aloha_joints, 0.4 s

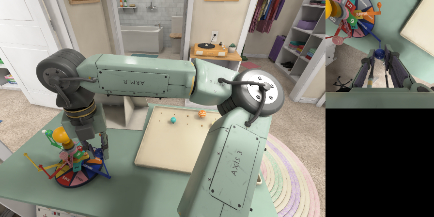R joints 43 113 -65 125 -57 95 74, 525 159 169, 0 1 -100, 26 -97 -1, 24. Torso joints 538. Base. Camera 242 -6 531, 79 -6 -61, -7 -100 0
[0.746, 1.967, -1.135, 2.176, -0.998, 1.665, 1.288, 0.20, 0.538, 0.000, 0.000, 0.000]

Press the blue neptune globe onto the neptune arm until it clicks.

[0.747, 1.969, -1.137, 2.187, -0.995, 1.665, 1.295, 0.13, 0.538, 0.000, 0.000, 0.000]
